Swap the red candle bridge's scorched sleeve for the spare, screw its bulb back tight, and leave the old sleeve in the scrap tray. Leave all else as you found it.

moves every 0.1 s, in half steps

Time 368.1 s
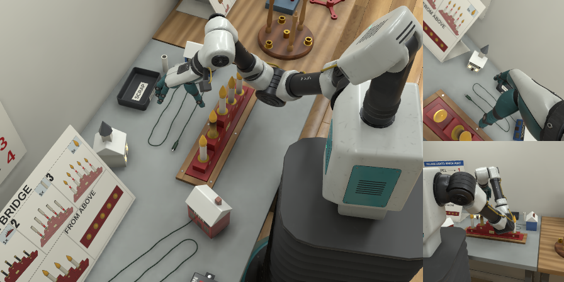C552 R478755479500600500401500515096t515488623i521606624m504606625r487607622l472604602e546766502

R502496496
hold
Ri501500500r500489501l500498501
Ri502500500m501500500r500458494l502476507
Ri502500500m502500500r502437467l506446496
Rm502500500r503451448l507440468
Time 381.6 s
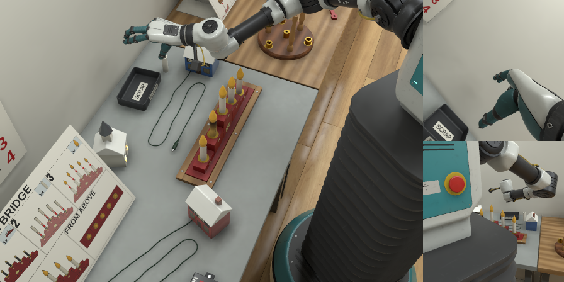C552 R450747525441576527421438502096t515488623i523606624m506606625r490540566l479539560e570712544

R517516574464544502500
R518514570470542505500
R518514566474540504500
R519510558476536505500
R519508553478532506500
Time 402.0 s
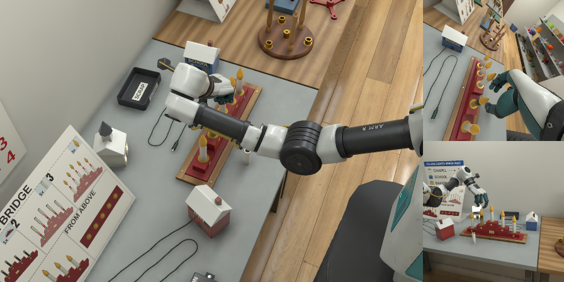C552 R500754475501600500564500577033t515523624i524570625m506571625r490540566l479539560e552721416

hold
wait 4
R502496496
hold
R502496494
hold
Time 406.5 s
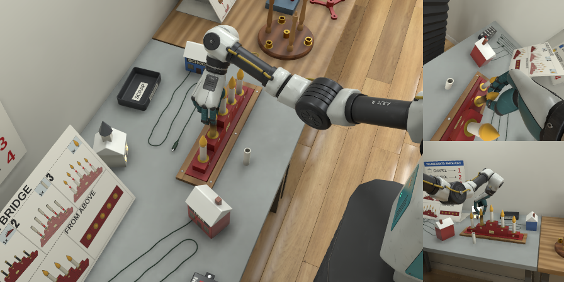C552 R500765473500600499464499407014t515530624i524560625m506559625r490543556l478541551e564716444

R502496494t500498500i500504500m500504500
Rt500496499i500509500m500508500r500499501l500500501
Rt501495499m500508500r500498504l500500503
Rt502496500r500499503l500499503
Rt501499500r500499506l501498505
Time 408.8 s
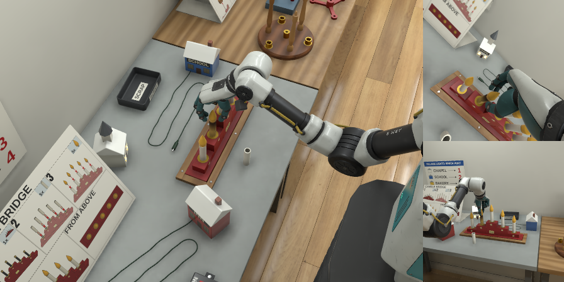C552 R500765474500600499404500529029t515525624i524569625m506569625r490540566l478539559e585743426

R500498500501628498500
R501500498501628498500
R501498498501630498500
R502498496502632496500
R501496498502634496500
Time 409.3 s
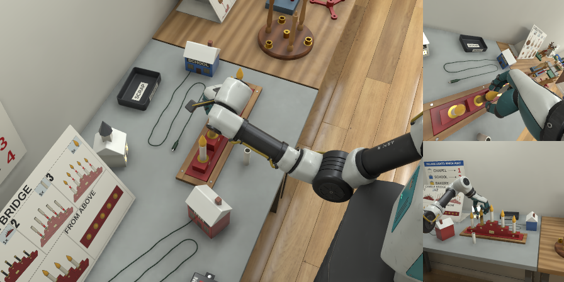C552 R501765474499600499480501598029t515525624i524569625m506569625r490540566l478539559e571741410

R499496497502630496500t500504500i500495500m500496500
R502494496501624498500
R503494497501608498500i500495500m500496500
R503494497501564498500t500503500i500495500m500496500
R503494497t500499500i500495500m500496500
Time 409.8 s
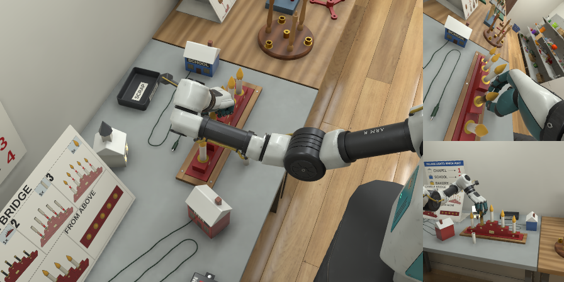C552 R500765474500600500564500577020t515528624i524563625m506564625r490540566l478539559e554724415

Ri500495500m500496500
R503494497500502500500i500495500m500496500
R501496498i500500499m500496500
R499496497500490500500i499501499m500496500
R499496497500450500500m500496500
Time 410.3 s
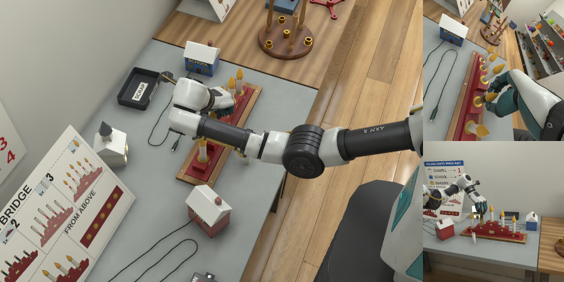C552 R501765474500600500565500576018t515526624i524560625m506558625r490540566l478539559e554724415

R500496496500410500500t500502500m500501500
R500496496500384500500t500506499i500497500m500499499r500500499
R500496496500374500500t501510498i499495499m500497498r500500497l501500498
R500496496502368501500t501512497i499492498m500494497
R500496496502366501500r500500497l501501497
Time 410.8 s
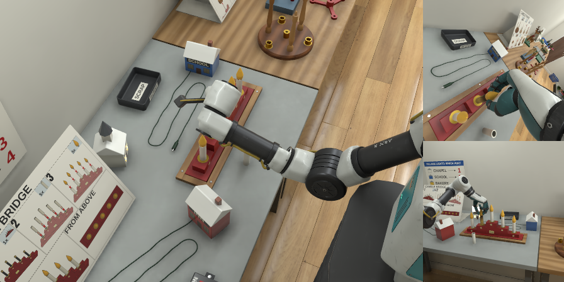C552 R501765474500600499481501598014t515530624i524561626m506558625r490540564l479539558e570740410

R500496496502368501500t501511497i499491497m500493497r500500497
R499496493500370500500r500500497l500500498
R499496491500372500500r500500497l500500498
R499496491498372499500l500500498
R501496492497370501500r500501497l500501498
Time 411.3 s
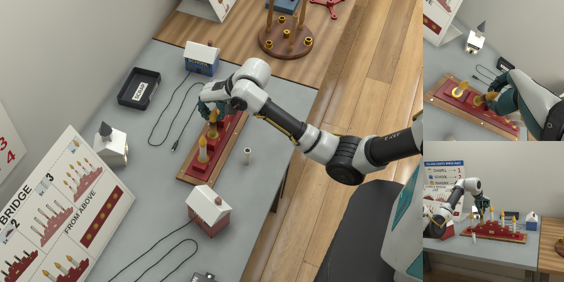C552 R500765474501600501405500531014t514530624i524560625m507558625r490540560l479540554e584743425

R501496492497368501500
R502498490497370501500t503511497r500501498l500501498
R503498493498372499500
R503496493498382499500
R502496494498398499500t503513497i499494499m499495499r499501499l500500499
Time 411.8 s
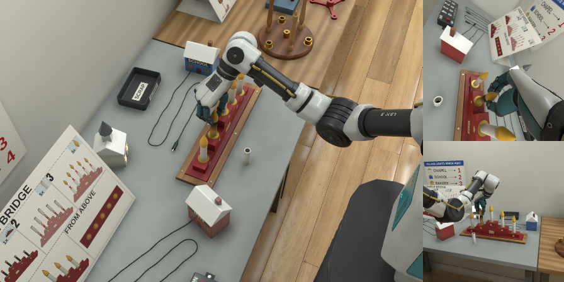C552 R500765473500600501426501432014t515529624i524559625m507556624r490541557l478541552e576729442

R503498497498412499500
R503496497500430500500t501507498i499497499m500498499r500501500
R506498496500458500500t500501500i500499499m501500499r501499501l500500501
Rt500498500i500501499m501502499
R505496498t500496500i500504500m500504500
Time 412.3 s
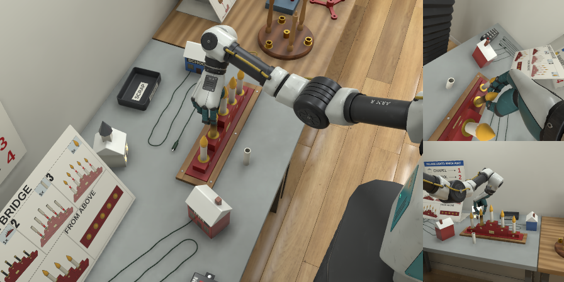C552 R500765473500600500466500406016t515528624i524560625m507557624r491541557l478541552e563715444

R503496497500502500500t500494500i500508500m500511500r500500502l501500501
Ri500508500m500512500r500498503l500500503
Rt500500501m500509500r499499505l501498505
Rt500502500m500503501l500499503
Rm500499501
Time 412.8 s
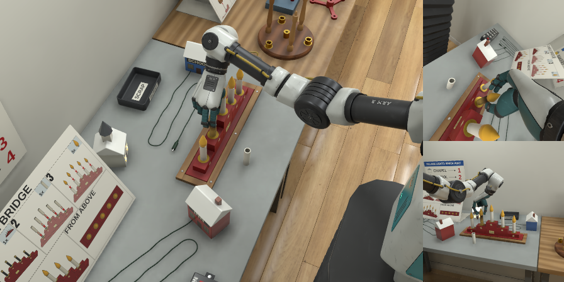C552 R501765473500600500466500406031t515524625i524569625m507571625r490540562l478540556e564715444

Rr500500502l500500502
Ri499500500r500500502
R501496498502516501500r500500502
R498496499502546501500r500500502
R498496499500574500500l501499501
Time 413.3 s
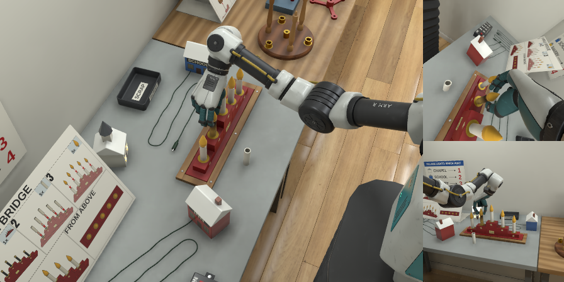C552 R500765474500600501449501414029t515525624i523569625m507569625r490540565l478540558e567719444

R498496499500590500500
R499496497500604500500
R499496497500616500500r500501500
R498496495499624502500
R497496497501628503500
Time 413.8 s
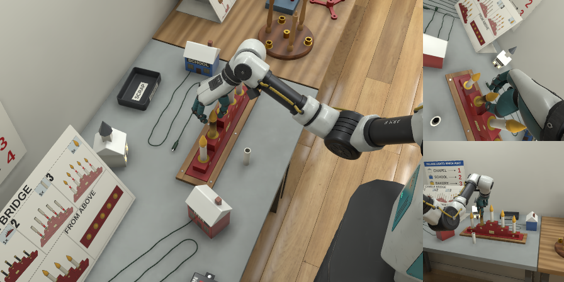C552 R500765474501600500401501488029t515525624i523569625m507569625r490540566l479539559e584737437

R499498497501630503500
R501498498502628501500
R501498498500630500500
R501498498501628498500
R500496500501628498500
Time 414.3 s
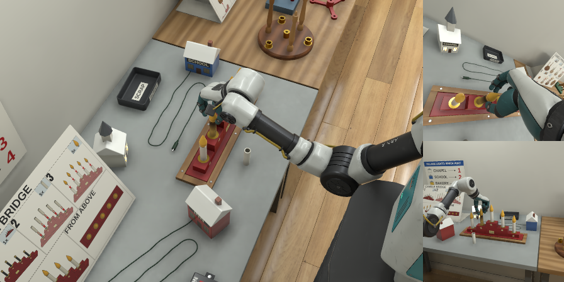C552 R500765474499600499432500574029t515525624i523569625m507569625r490540566l479539559e579744415

R501498498502632496500
R499496497502630496500
R500496496502628496500t500504500i500496500m500495500
R501496498501624498500
R503496497501622498500t500504500i500496500m500494500
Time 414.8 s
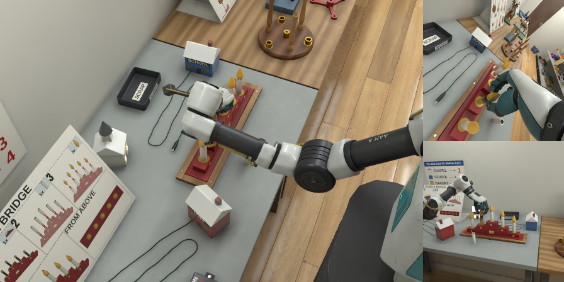C552 R500765474499600499531501595023t515528624i523566625m507565626r490540566l479539559e561732411

R503494497501590498500t500504500i500496500m500494500
Rt500504500i500496500m500494500
Rt500499500i500496500m500499499
R503494497498502499500i500496500
R502496496i500496500
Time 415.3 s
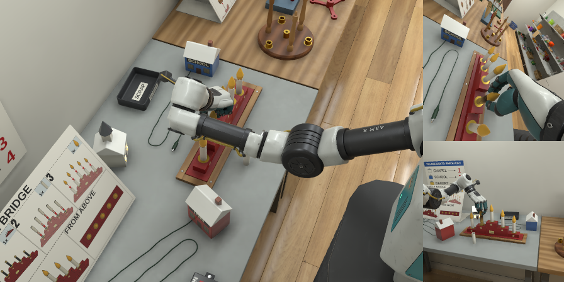C552 R500765474500600500566500576018t515528624i523560625m507562625r490540566l479539559e553723415

Ri500495500
R499496497500476500500t500504500i500499500m499499500
R499496497500436500500t501508499i499498499m499497499r500500499l500500499
R500496496502402501500t501509498i499497499m500496499r500500497l500500497
R502496496502384501500t501509497i499496498m500495498l501500497
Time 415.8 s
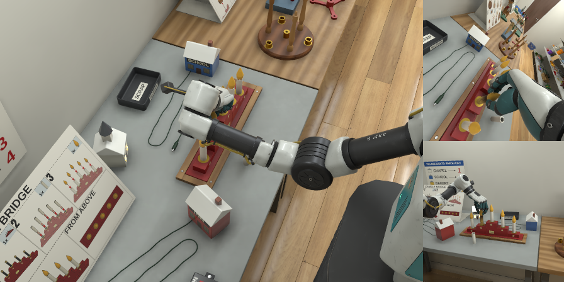C552 R500765474500600499527501596015t516530624i523559626m506562625r490540564l479539557e560731412

R502496496502378501500t500510497m500494498r500500497
R501496498502372501500t500511497i499495498r500500497l501501498
R501496498502368501500t499511497l500500498
R501496498502370501500r500500497l500500498
R501494498502372501500l500500498
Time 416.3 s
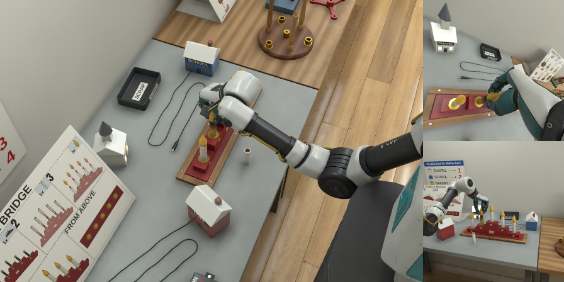C552 R500765474501600500430500571014t516530624i523558625m506561625r490540560l479539554e577743414

R501496498500374500500r500501497l500501498
R499496497500372500500
R499496497497370501500
R501496498497368501500t498511497r500501498l500501499
R501496498497370501500
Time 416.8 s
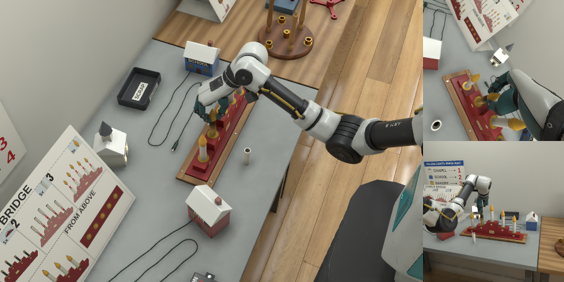C552 R500765474500600501403501474014t516530624i523558625m506561625r490541557l478541552e584739435

R501496498498374499500
R501496498498390499500i500496499r499502499l500501499
R502496496496406498500
R502496496496416498500
R502496496498430499500t499507498i499498499m500496498
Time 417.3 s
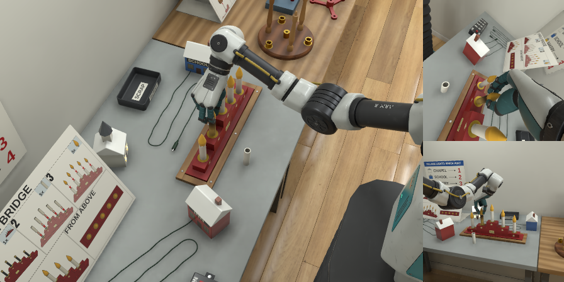C552 R500765474500600501454500411014t516530624i524558625m506561625r490543556l478542551e568721444

R500496494498456499500t500501500i499500500m500499500r500499500
Rt500498500i500502500m500502500
Rt500497500i500504500m500504500
Rt499495500i500509500m500508500r500500502l500499501
Rt499495500i500509500r500499504l501497503
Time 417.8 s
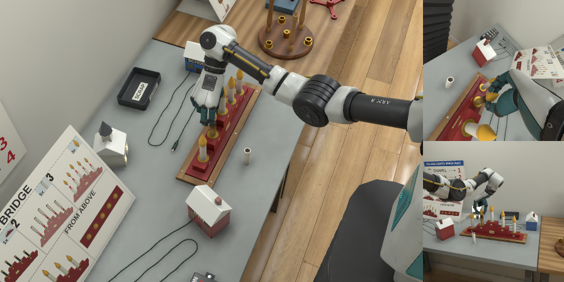C552 R500765474500600500466500406026t516525625i523565625m506567625r490542557l478541551e562714444

Rr500498507l501498506
R503494497500502500500t499501500m500501500l501499503
Rr500500504l500500502
R503496497r500500502l500500502
R502498496500502500500r500500502
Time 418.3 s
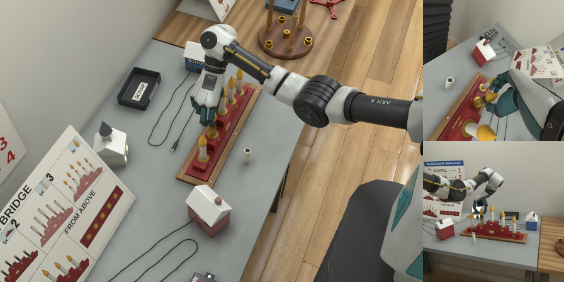C552 R500765474500600500465500406029t515525625i523569625m506569625r490540564l478540557e563714444

R502498496500522500500r500500502
R502496496500550500500r500500502l500500502
R503496497500572500500
R502496496500584500500
R501496498500600500500l501500501
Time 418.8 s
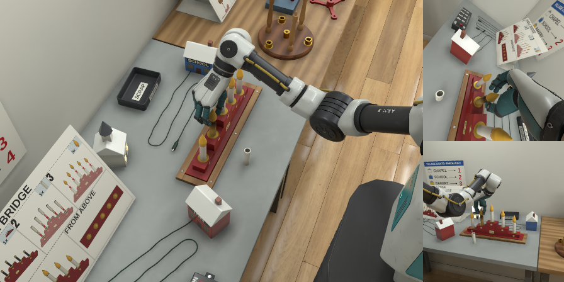C552 R500765474500600500425500434029t515525625i523569625m506569625r490540566l478540559e574727443

R499498497500614500500
R500498496500624500500
R498496495499628502500
R499496497502630501500
R500496500502630501500
